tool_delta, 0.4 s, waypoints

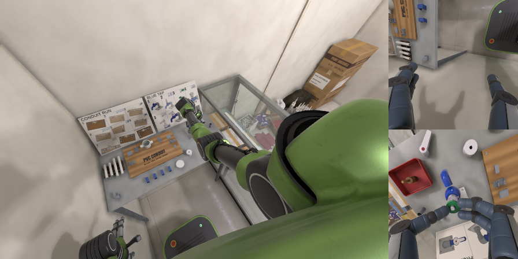R 7 823 633, -1 100 0, -98 -1 -17, 13, tips 0 -15 129, 12 15 131, -12 14 131. L -295 788 3, -21 90 38, 43 43 -79, 126, tips 0 75 145, 12 -74 147, -12 -74 147. Camera 983, 0 80 60, 100 0 0

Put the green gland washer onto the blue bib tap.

R500500522500500500487t500504498i500498499m500499499 L500500500
